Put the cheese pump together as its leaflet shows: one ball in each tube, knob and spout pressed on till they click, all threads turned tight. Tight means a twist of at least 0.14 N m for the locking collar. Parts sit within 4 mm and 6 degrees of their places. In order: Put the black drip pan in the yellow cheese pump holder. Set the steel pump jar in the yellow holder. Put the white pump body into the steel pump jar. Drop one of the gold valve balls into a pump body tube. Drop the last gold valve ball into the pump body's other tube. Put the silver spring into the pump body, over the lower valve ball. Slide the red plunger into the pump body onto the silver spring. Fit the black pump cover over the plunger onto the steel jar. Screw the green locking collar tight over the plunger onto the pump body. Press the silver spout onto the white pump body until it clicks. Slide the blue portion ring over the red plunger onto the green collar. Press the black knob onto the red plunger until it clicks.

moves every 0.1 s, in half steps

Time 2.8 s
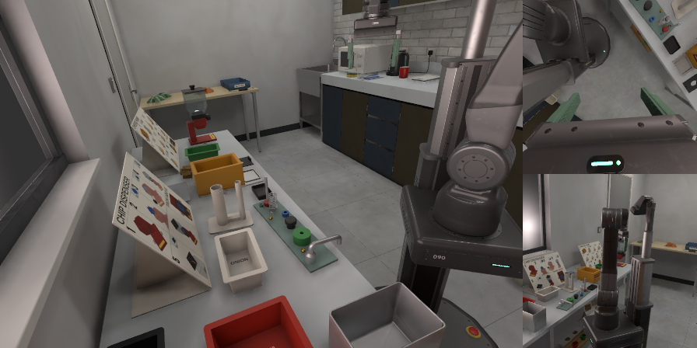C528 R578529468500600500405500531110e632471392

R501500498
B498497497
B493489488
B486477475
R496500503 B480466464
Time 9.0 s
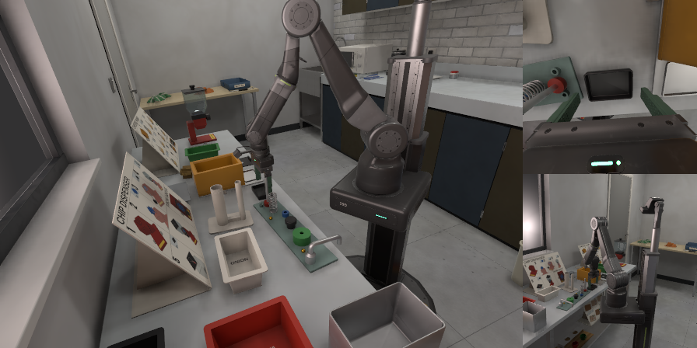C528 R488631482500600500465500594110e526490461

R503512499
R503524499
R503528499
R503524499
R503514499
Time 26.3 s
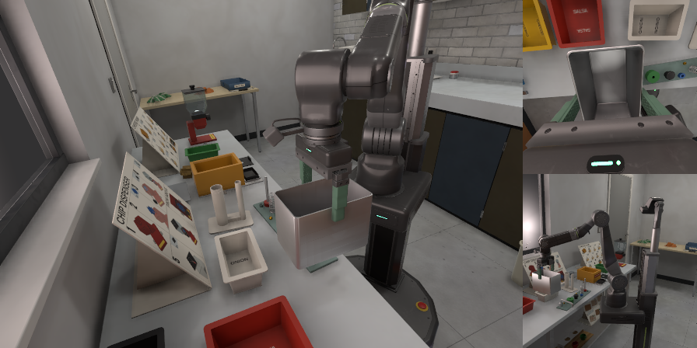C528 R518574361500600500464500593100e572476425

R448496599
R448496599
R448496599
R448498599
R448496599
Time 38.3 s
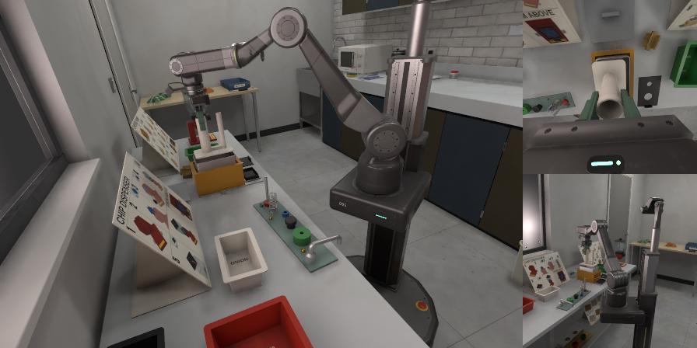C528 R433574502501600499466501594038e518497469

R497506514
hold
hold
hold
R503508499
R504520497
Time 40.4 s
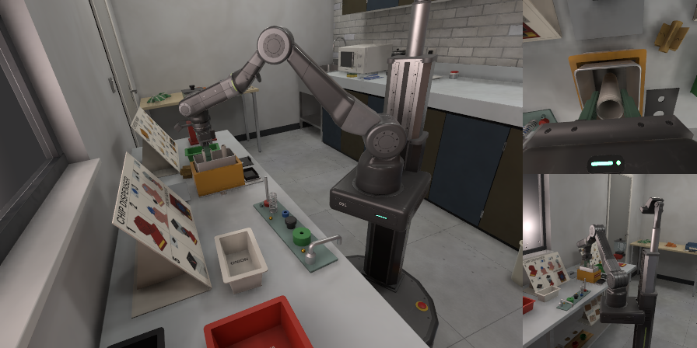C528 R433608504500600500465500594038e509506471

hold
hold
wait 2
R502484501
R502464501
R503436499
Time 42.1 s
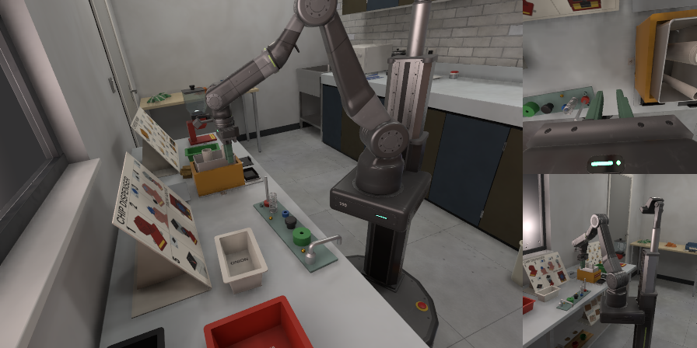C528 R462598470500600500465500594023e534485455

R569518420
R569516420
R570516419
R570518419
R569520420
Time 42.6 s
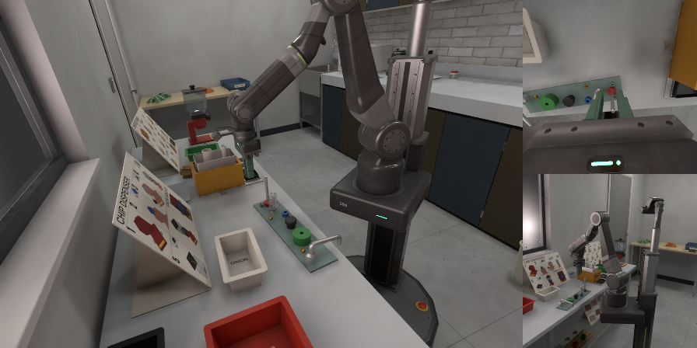C528 R480603449500600500465500594023e545480447

R566526426
R562540430
R547564445
R531586464
R518592482
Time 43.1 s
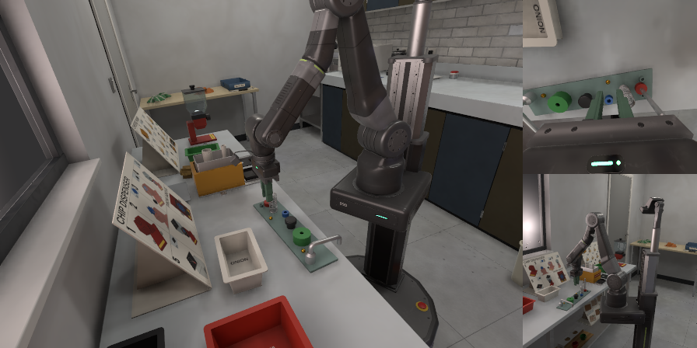C528 R492619435500600501465500594023e544481438

R509582491
R504560496
R503540499
R502518501
R502504501
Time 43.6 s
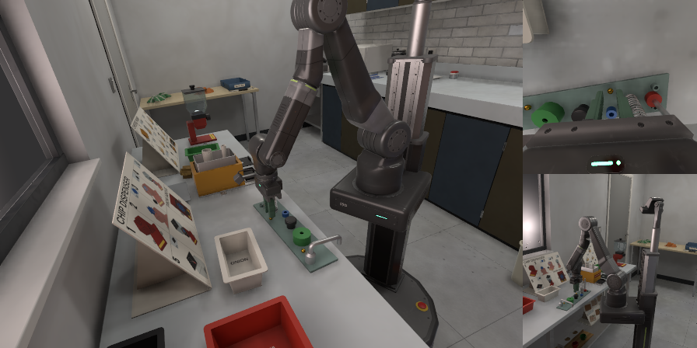C528 R493631434500600500465500594023e532489432

hold
hold
R502510501
R502522501
R502526501
R500522500
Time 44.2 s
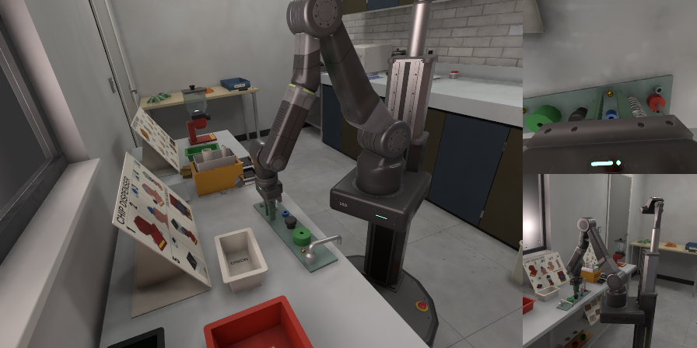C528 R493635434500600500465500594023e529491431

R502512501
R502504501
hold
hold
R503498499499500502477
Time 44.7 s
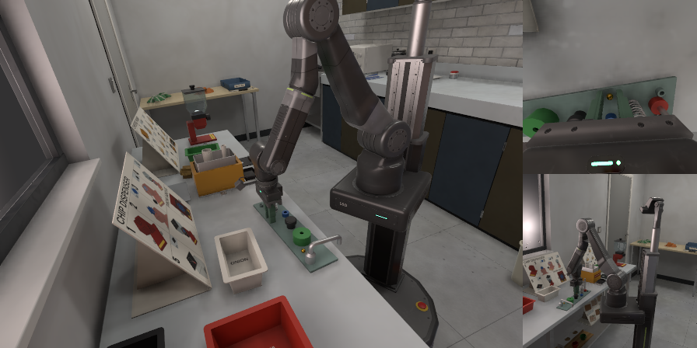C528 R492637434500600500465500594023e527492431

hold
hold
hold
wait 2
R500496500
R500482500
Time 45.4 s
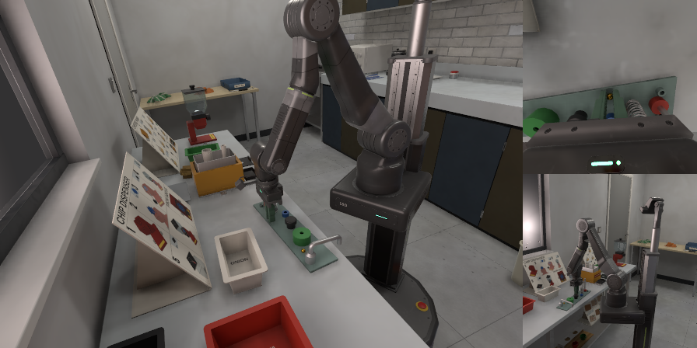C528 R492637434500600500465500594011e527492431

R502464501
R504438502
R501416503
R496402509
R487400518
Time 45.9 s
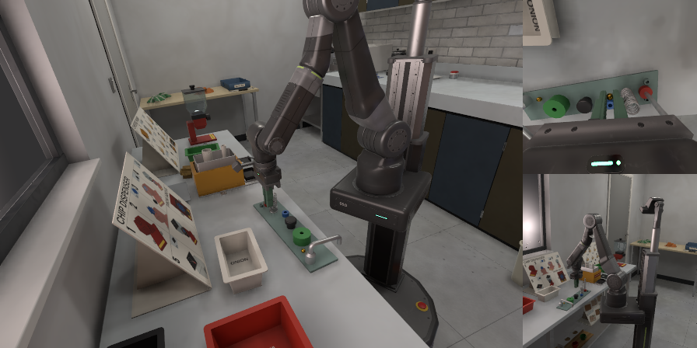C528 R492619435499600500465500594011e542482437

R470416538
R453436559
R441456573
R435470577
R433476581
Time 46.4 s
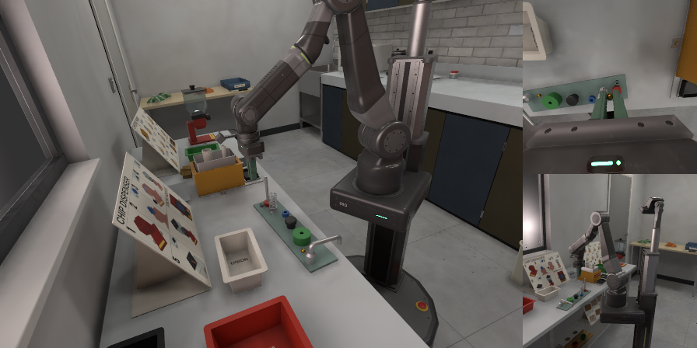C528 R481604448500600499465501594011e545480447

R433478581
R435476581
R436476580
R436476580
R434476579
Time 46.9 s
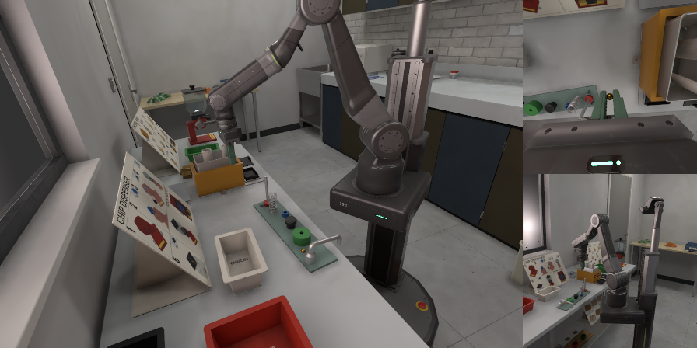C528 R461597472500600499465501594011e534485455

R434476579
R434476579
R436476580
R436478580
R441480573
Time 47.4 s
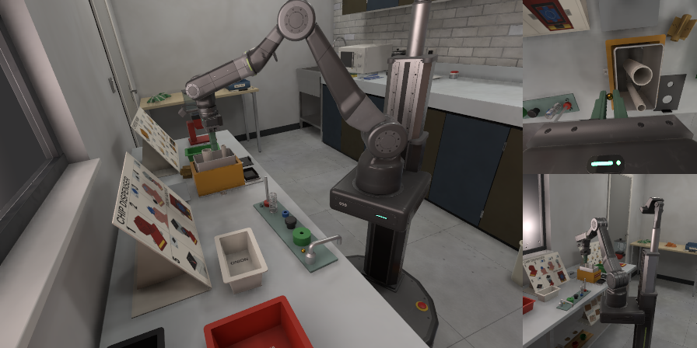C528 R442591493500600499465501594011e522493465

R447486565
R462496546502500501500
R478506527
R492504512
hold
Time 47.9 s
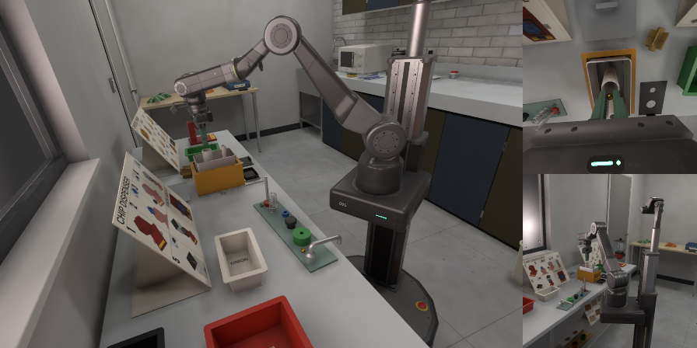C528 R433591504500600500465500594011e514501470

hold
hold
R503510499
R503520499
R503524499
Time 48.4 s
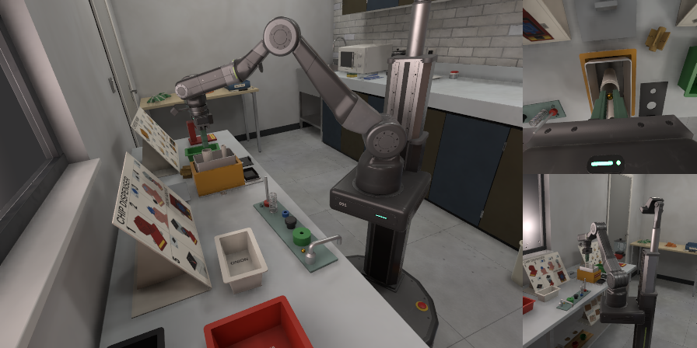C528 R433593504500600500465500594011e514501470

R503522499
R503514499
R503506499500500500512
hold
R503500499
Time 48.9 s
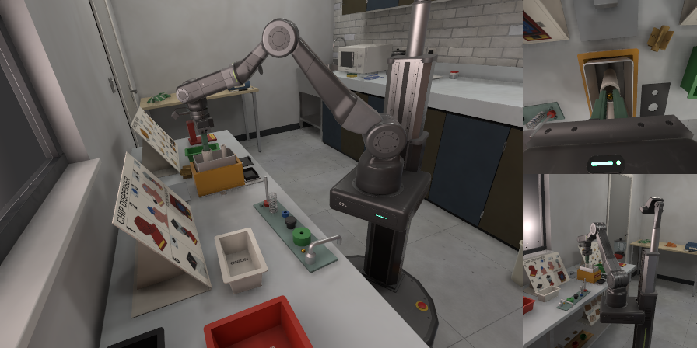C528 R433596504500600500465500594011e513502471

hold
hold
hold
hold
hold
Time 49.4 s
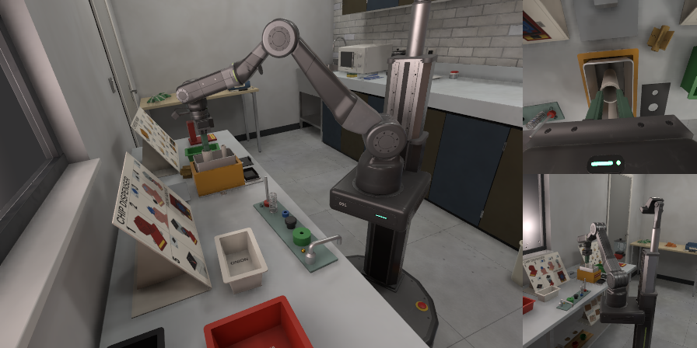C528 R433596504500600500465500594023e513502470

hold
hold
hold
hold
R504482496
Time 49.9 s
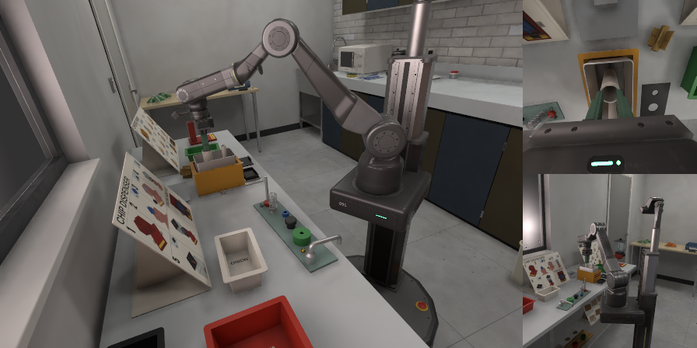C528 R433596504500600500465500594023e513502470

R511468487500496500500
R530476462500488500500
R549496433500482500500
R563510415500478500500
R567518410500476500500
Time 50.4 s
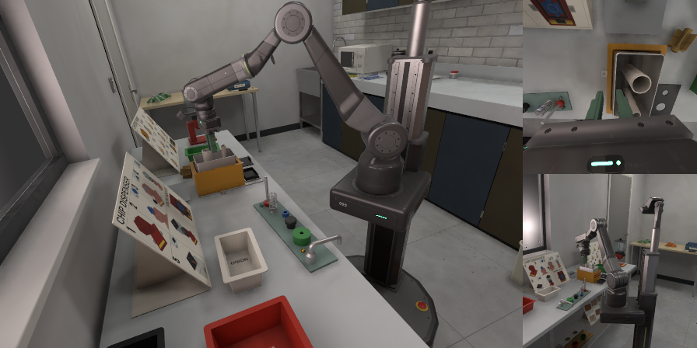C528 R444594489500600500452500588023e521494464

R568522409500476500500
R568522409500476500500
R568522409500476500500
R567524410498476499500
R567524410498476499500
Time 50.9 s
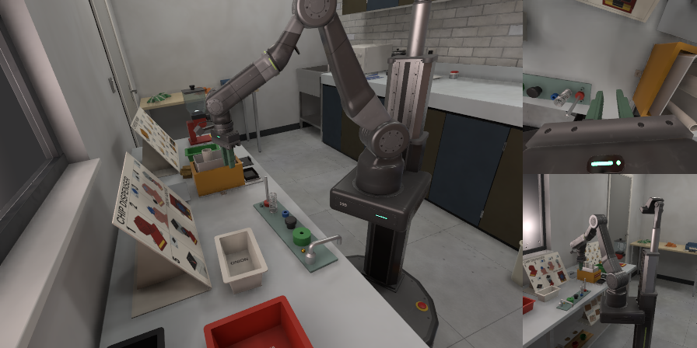C528 R461601465500600500434500575023e533485453

R567522410500476500500
R568522409500474500500
R566522408498474499500
R565522410498476499500
R567524410500476500500
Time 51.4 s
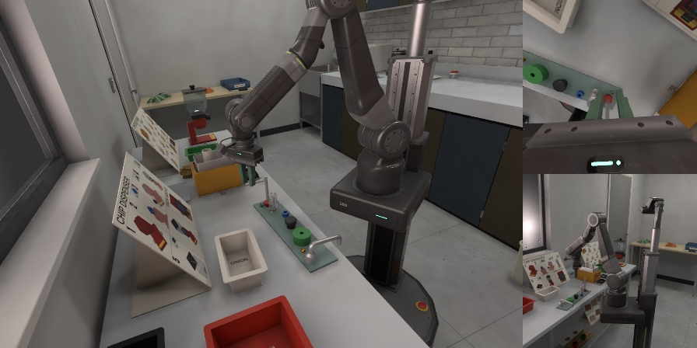C528 R479607441500600500418500558023e542481443

R568522409500476500500
R568522409498476499500
R568524409498476499500
R567524410498476499500
R567522410500474500500
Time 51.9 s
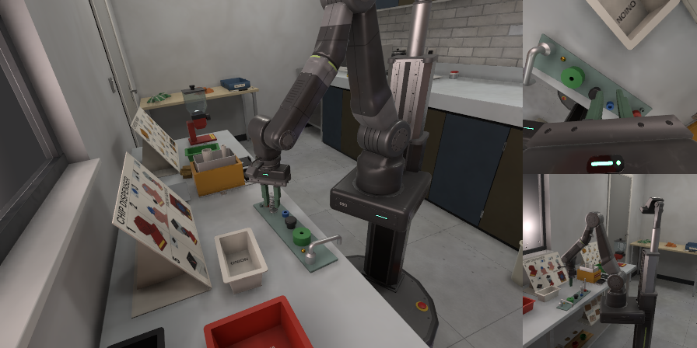C528 R497614417500600500408500538023e549480432

R565522410500474500500
R565526410498476499500
R563532413498478499500
R554548428498482499500
R537562447498486499500
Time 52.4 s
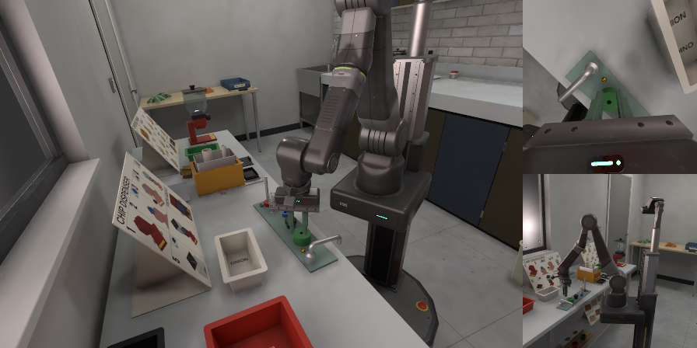C528 R513624396500600501402500519023e553483418

R519558471498492499500
R507542490
R502520501
hold
hold
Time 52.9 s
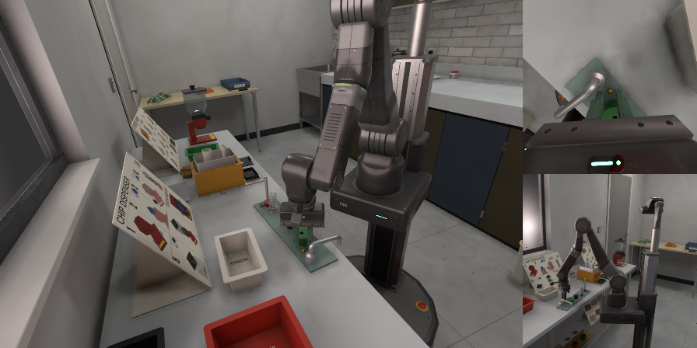C528 R514631393500600500401500517023e549488410

hold
hold
hold
R499500502
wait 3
R502510501
R504522502
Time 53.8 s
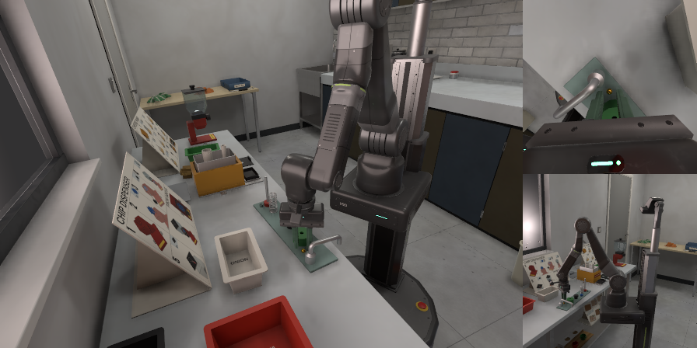C528 R514632393500600500401500517023e549489409

R504526502
R502522501
R501512503
hold
R502500501
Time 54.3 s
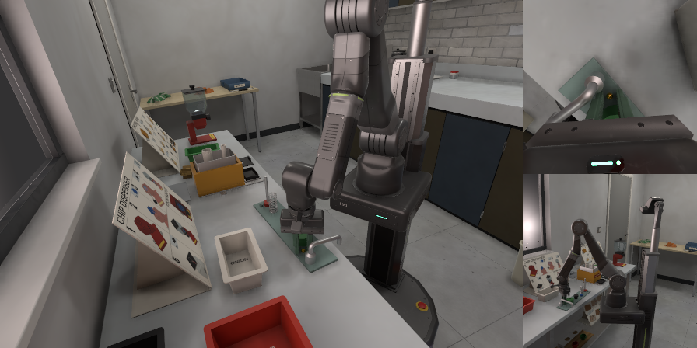C528 R514637394500600500401500517023e546492406

hold
R500498500500500500477
hold
hold
hold
